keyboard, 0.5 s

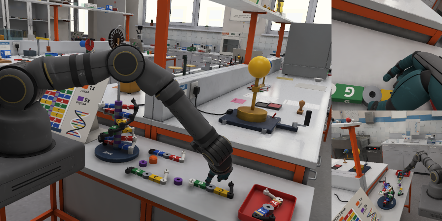R 187 449 809, -24 90 35, 82 0 57, 25, tips 13 13 104, 13 65 105, 6 37 62. Base. Camera 487, 2 27 96, 100 -7 0

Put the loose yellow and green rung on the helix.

> a2 f17 w4 x8 thumb 0 5 0 index 0 -6 0
